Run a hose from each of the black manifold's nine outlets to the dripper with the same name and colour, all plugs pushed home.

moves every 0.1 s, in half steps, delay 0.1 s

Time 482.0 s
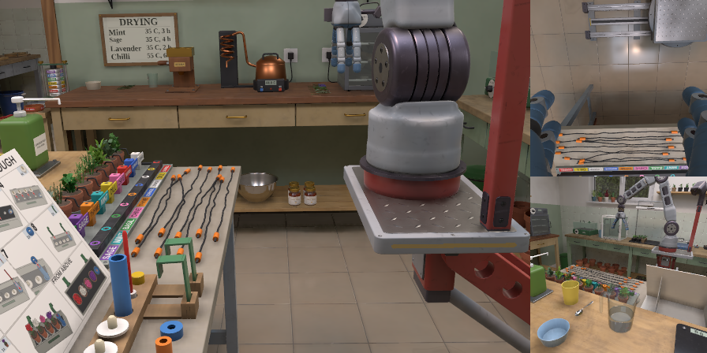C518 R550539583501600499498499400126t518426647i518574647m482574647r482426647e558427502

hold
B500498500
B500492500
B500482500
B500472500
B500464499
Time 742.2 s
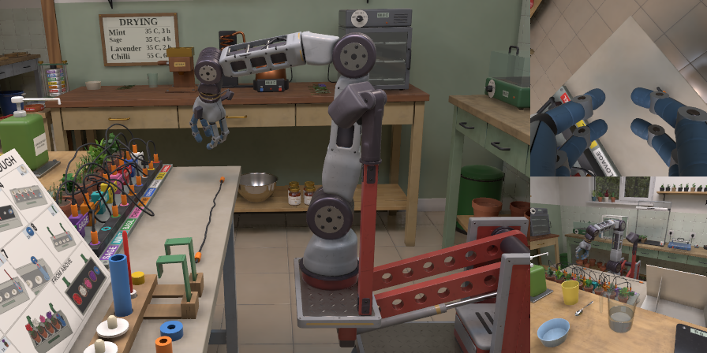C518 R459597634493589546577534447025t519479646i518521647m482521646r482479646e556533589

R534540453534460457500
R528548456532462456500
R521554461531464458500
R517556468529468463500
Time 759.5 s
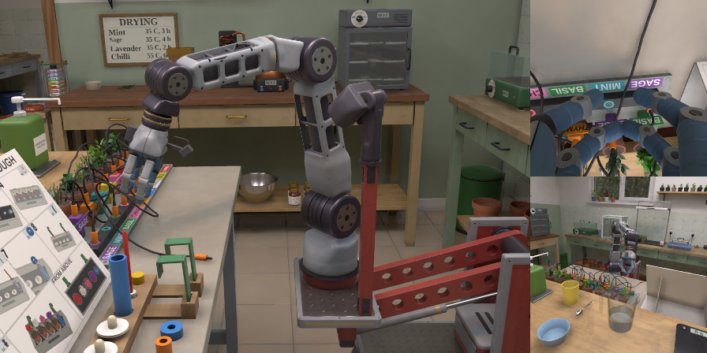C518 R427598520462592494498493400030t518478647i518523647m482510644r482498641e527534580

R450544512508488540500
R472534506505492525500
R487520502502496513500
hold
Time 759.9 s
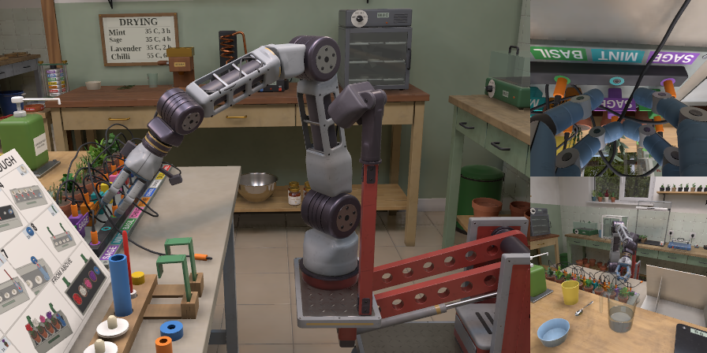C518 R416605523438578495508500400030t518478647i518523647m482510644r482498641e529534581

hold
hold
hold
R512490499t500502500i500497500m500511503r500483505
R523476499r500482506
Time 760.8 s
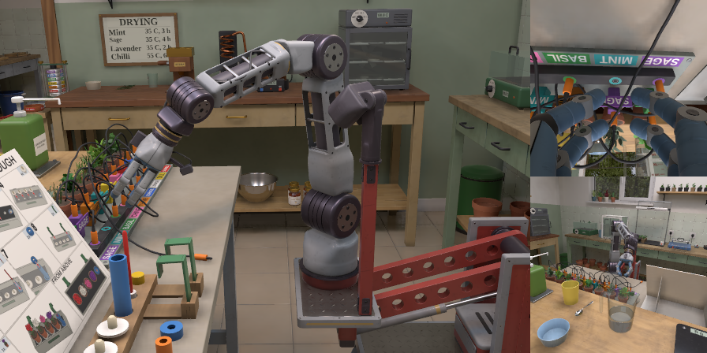C518 R426597522444583495506498400025t518479647i518520647m482520647r482480647e534533584

R573472469493510440500
R573484462494512431500
R568498457494512426500
R564510457493512424500
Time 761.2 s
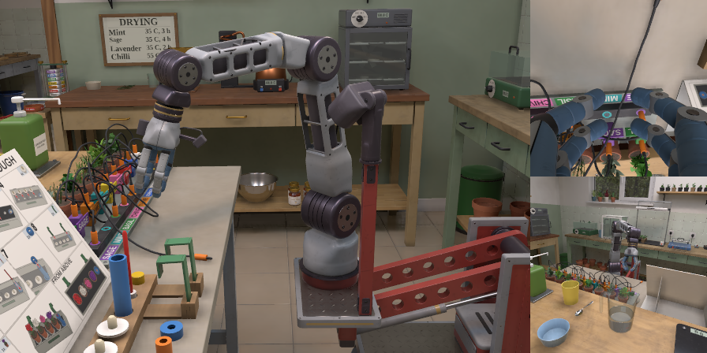C518 R440594516478597494497494400025t518479647i518520647m482520647r482480647e529534580

R555524457492512426500
R550534456492514426500
R543546457492514426500
R537554461492514426500
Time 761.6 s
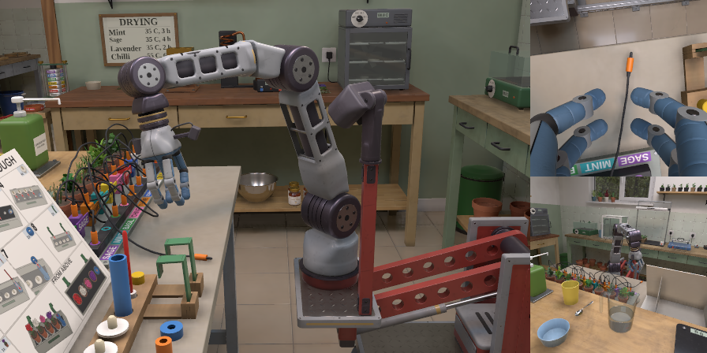C518 R453598507527596489485493401025t518479647i518520647m482520647r482480647e515538571

R527562467492512430500
R518566475494510435500
R508560484494508447500
R502546492496508461500
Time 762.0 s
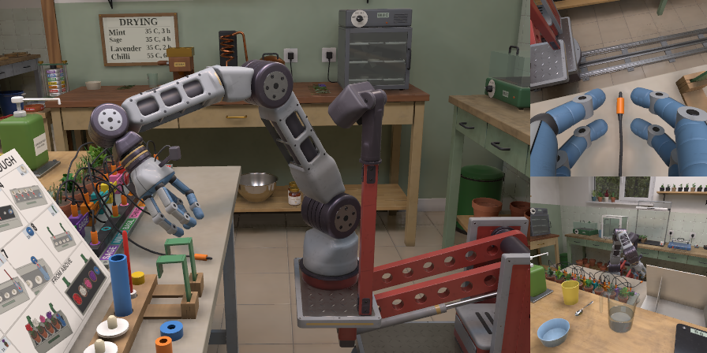C518 R459609501566573482475498403025t518479647i518520647m482520647r482480647e499546563

R499524497
R498510499499502493500
hold
hold
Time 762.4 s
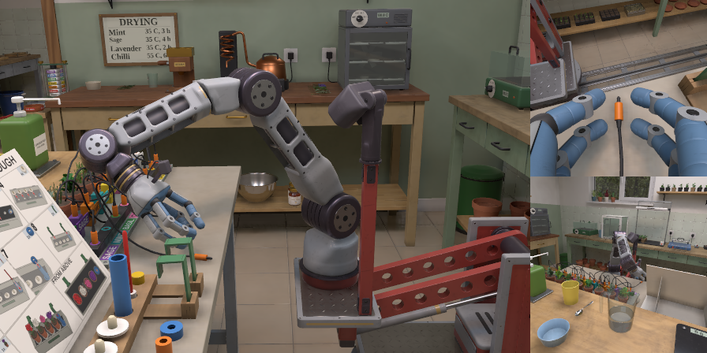C518 R460613500574564478472500404025t518479647i518520647m482520647r482480647e492550561

hold
R504506500t500504500i500496500m500497500r500503500
R510512498t500506500i500495500m500495500r500505500
R511516497i500495500
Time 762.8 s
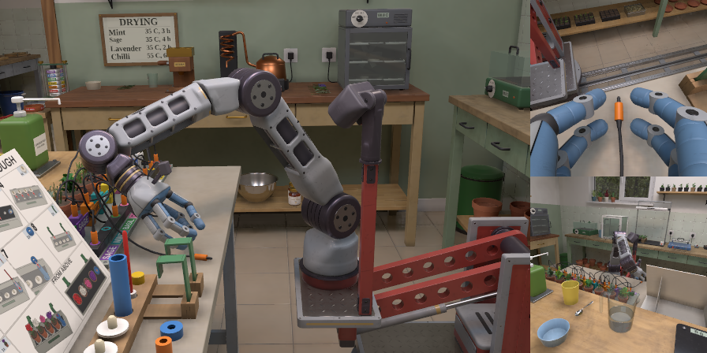C518 R460614500574564479472500404022t518481647i518519647m482519647r482481647e492550561

R508516498t500504498i500494498m500495498r500505498
R507514499502502501500t500513495i500482493m500482493r500518493
R506516501t501500500i500499500m500499500r500501500
R505520498t500497502
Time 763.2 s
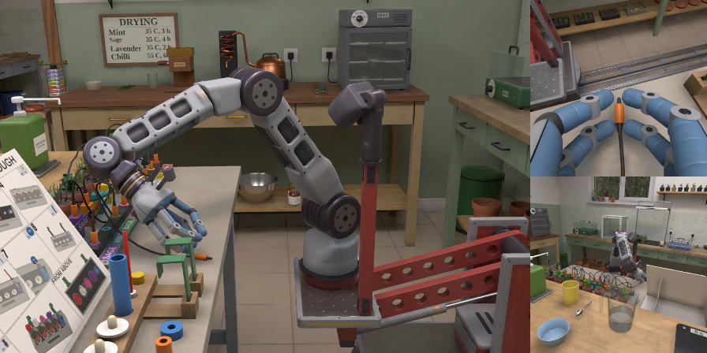C518 R462617500573564478471501404001t518491644i518508644m482508643r482492643e493550561

R504524497
R503520499
R502516501
hold
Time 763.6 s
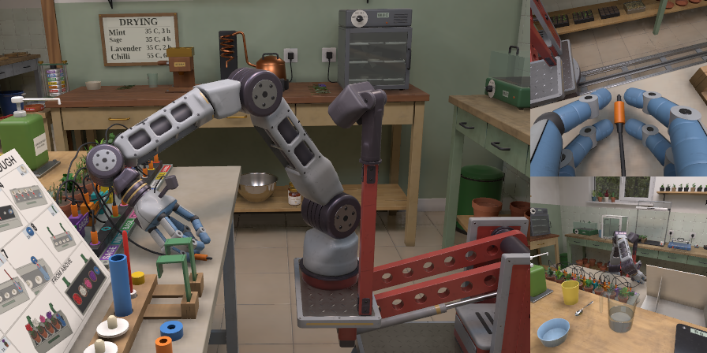C518 R463621500573564478471501404013t518485647i518514646m482514646r482486646e493550560

hold
Rt500492499i500509500m500490498r500510498
Rt500492500m500480491r500519491
Rm500481491
Rm499489494r499511494
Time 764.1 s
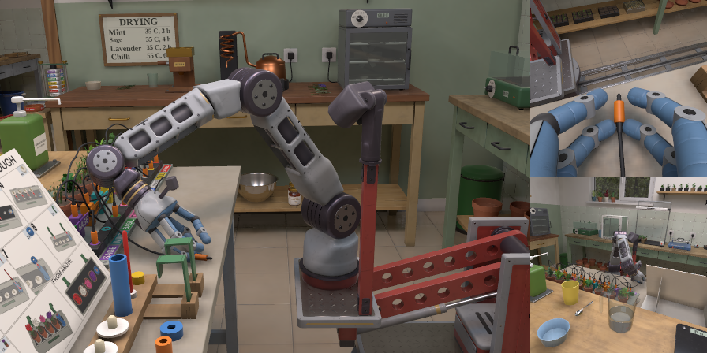C518 R463622500573564478471501404026t518479647i518521646m482509645r482491644e493550560

Rm499489495r499511494
R500502500m498490495r499511495
Rm498490495r499511495
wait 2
R500486500
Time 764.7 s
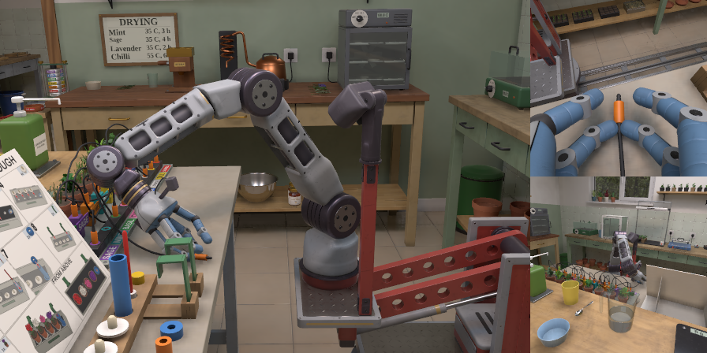C518 R463622500573564478471501404029t518478647i518523646m482509644r482491644e493550560

R497466501499498502500
R492440507500496513500
R486428513503496529500
R480420521505492546500
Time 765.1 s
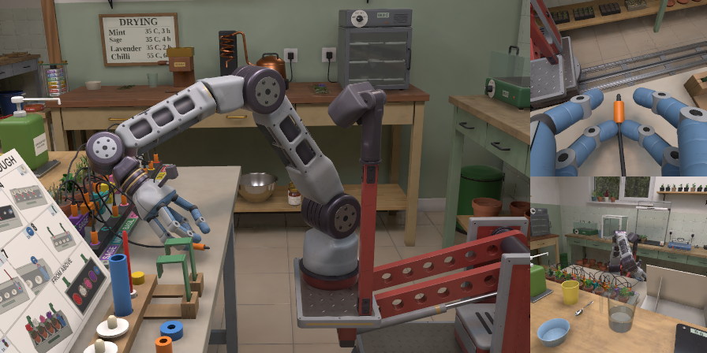C518 R462614501570569480473499404029t518478647i518523646m482509644r482491644e495549561

R471424525506490557500
R460434533506488565500
R451446537507488567500
R443458540507488567500
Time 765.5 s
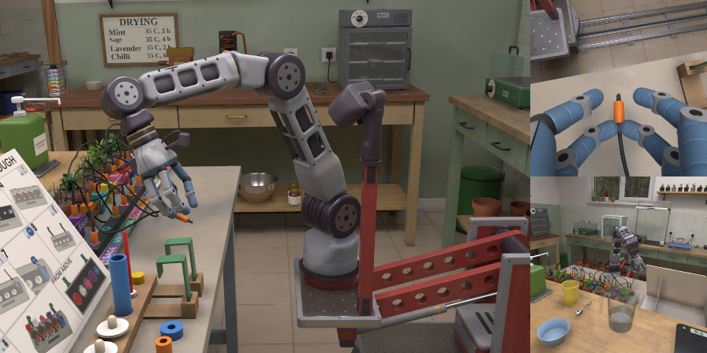C518 R453600507534593488482493402029t518477647i518523646m482509644r482491644e510540569

R437468541507488567500
R431484545509488568500
R426496542509488568500
R422510540507488567500
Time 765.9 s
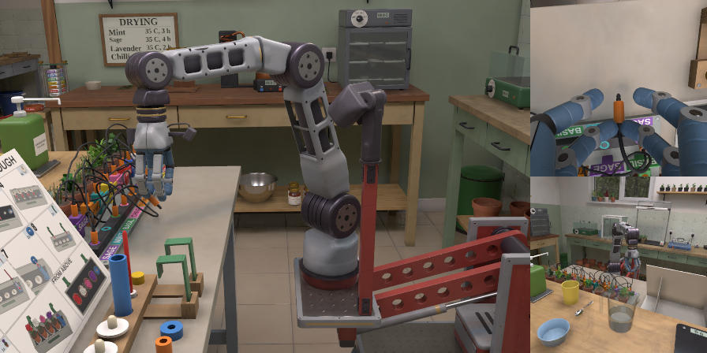C518 R440595515495600493493493401029t518477647i518523646m482509644r482491644e519537574

R419522537507488567500
R422538531506488565500
R430546522507490560500
R445546514504492548500
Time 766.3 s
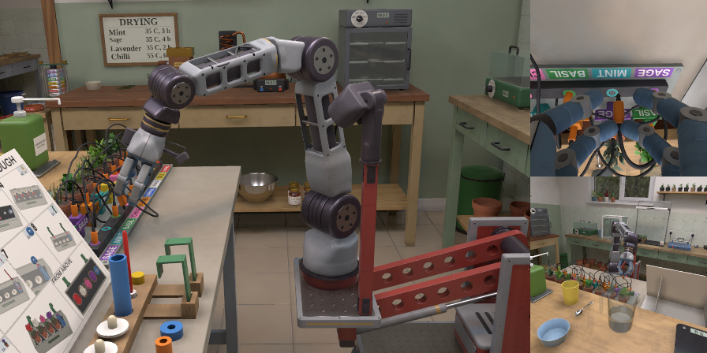C518 R421601523448585495505497400029t518477647i518523646m482509644r482491644e529534581

R461538504503494533500
R480526503501496519500
R493512501
R500502500
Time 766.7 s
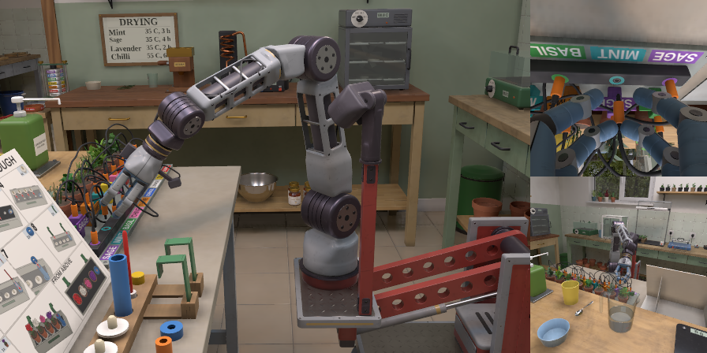C518 R415606523436576494509500400029t518477647i518523646m482509644r482491644e529534581

hold
hold
hold
R499518502499500502500
R500532504496500503500
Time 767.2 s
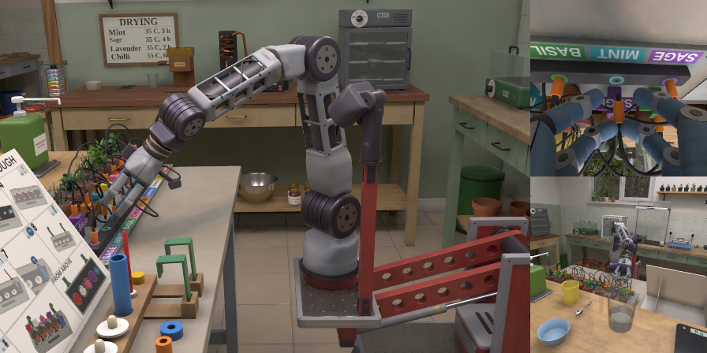C518 R415606523435576494508500400029t518477647i518523646m482509644r482491644e529533581

R500534504496500503500
R499522502
R500516500
R500514500
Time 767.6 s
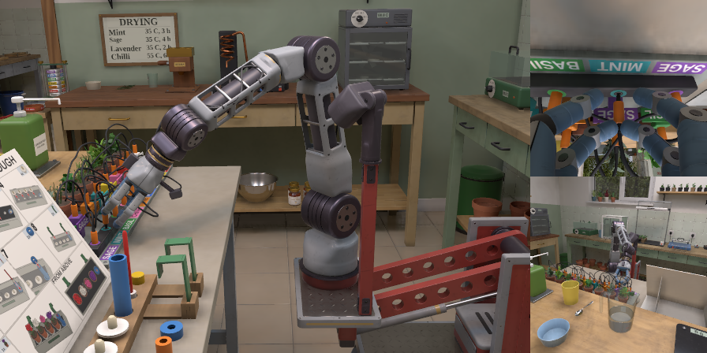C518 R415612524434575493509498400029t518477647i518523646m482509644r482491644e529534581

R500510500
hold
hold
R497510501
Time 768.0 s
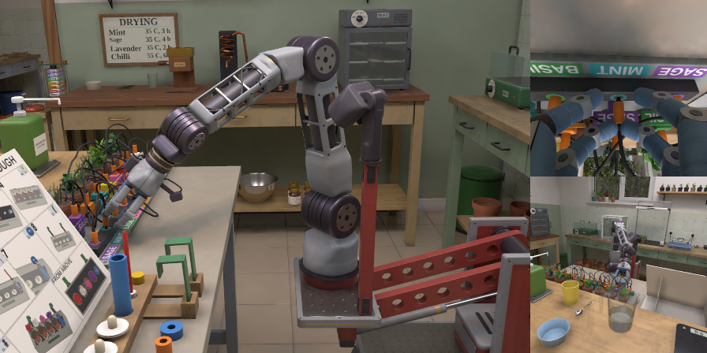C518 R415613524434575493509498400029t518477647i518523646m482509644r482491644e529534581

R496516500
R496524500
R498526499
R500532500
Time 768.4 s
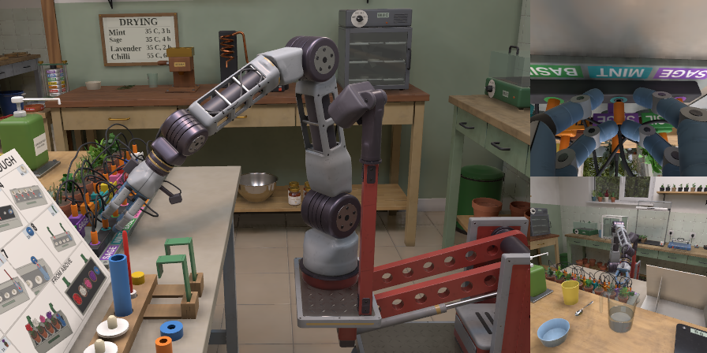C518 R415615524433574493509498400029t518477647i518523646m482509643r482492643e528534580

R498532499
R500528500
R500528500
hold
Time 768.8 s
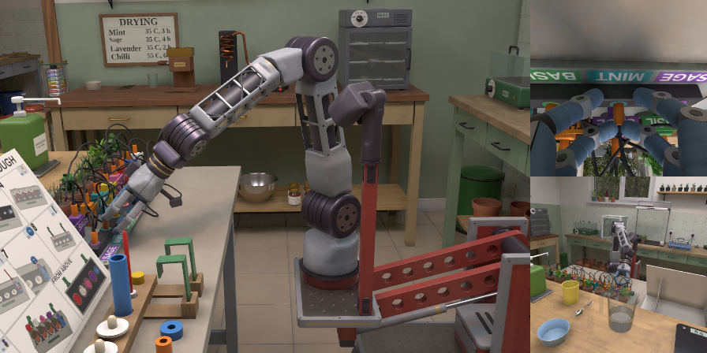C518 R415615524432573492509498400029t518477647i518523646m482509643r482491643e528534580

hold
R499512502
R499498502
R500496500
hold
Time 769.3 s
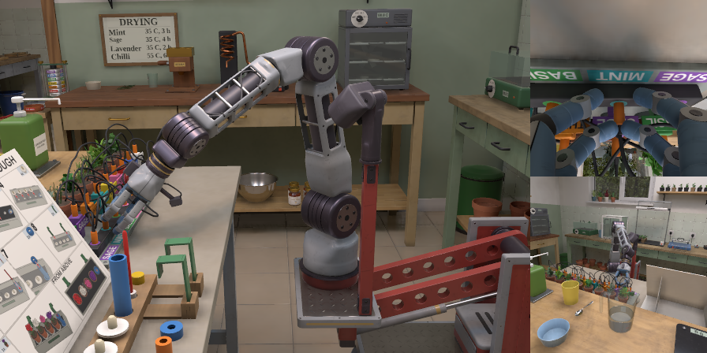C518 R415615524433574493509498400029t518477647i518523646m482510643r482492643e528534580

R498498499
hold
hold
Rt500499500m500516503r500482503
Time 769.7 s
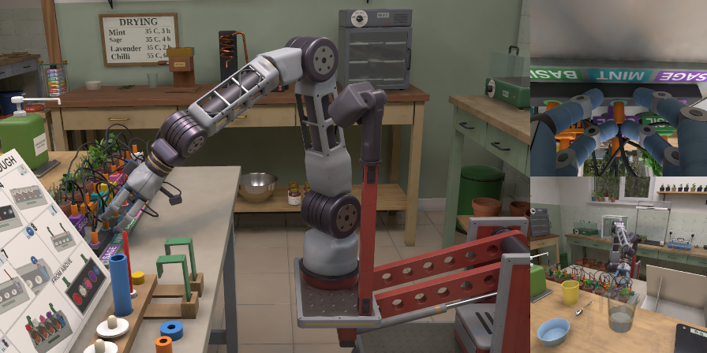C518 R415615524434575493509498400029t518477647i518523646m482510644r482492644e528534580

Rt500496500i500504500m500523503r500475503
Rt500495500i500505500m500527503r500471503
R500500500m500513501r500487501
Rm500501500r500499500
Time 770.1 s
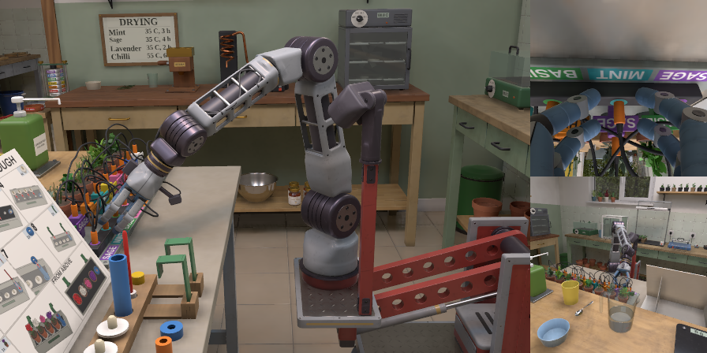C518 R415615524434575493509498400037t518474647i518526646m482531647r482469647e527534580

Rm500495500r500505500
hold
hold
R508490502
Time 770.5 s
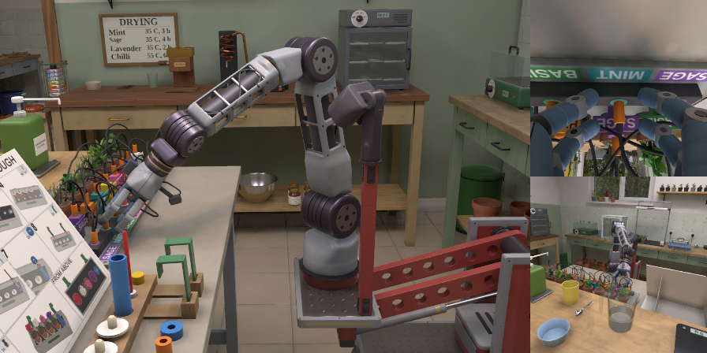C518 R415615524434575493509498400039t518472647i518528646m482528647r482471647e528534580

R522474505r500501500
R544454512
R560436523499502502500
R572424538500502504500
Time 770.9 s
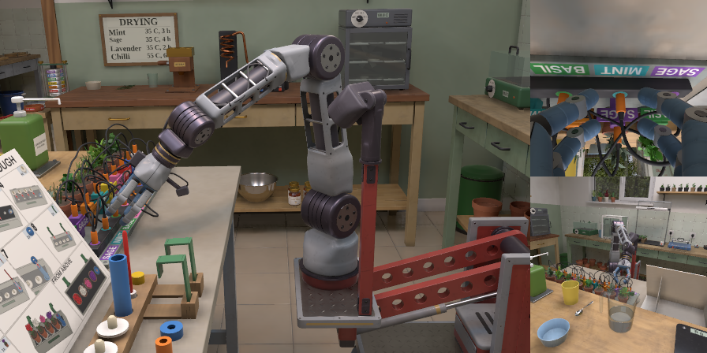C518 R422606526434575493508498400039t518472647i518528646m482528647r482472647e536532586

R578422553502502505500
R579426565501504507500
R575432576500506509500
R569440587502506510500
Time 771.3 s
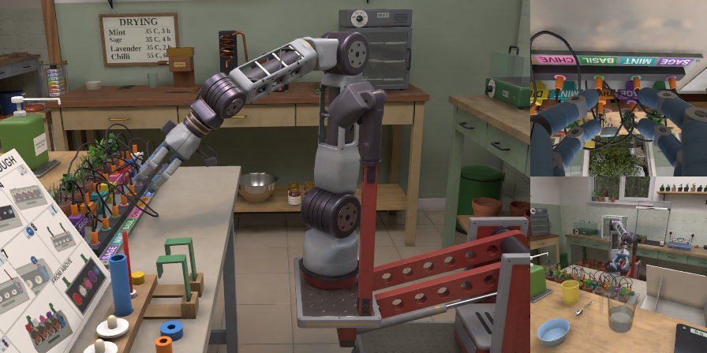C518 R436593536430571494506498400039t518472647i518528646m482528647r482472647e550532597

R563446595502506510500
R560452600502506510500
R556456604502506510500
R552462607502508510500
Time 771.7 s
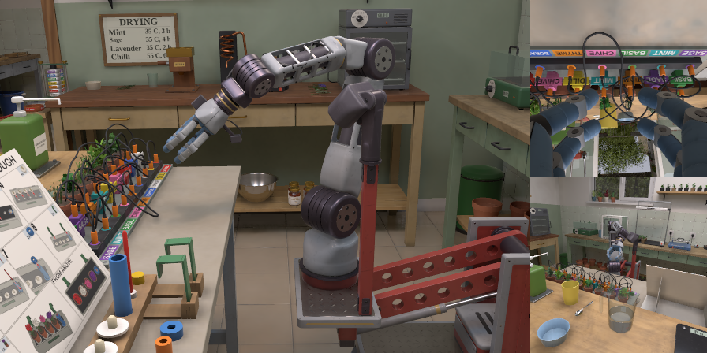C518 R448582556425566497503499400039t518472647i518528646m482528647r482472647e570537611

R548468605502508510500
R542474592502506508500
R529482574502504505500
R516488547
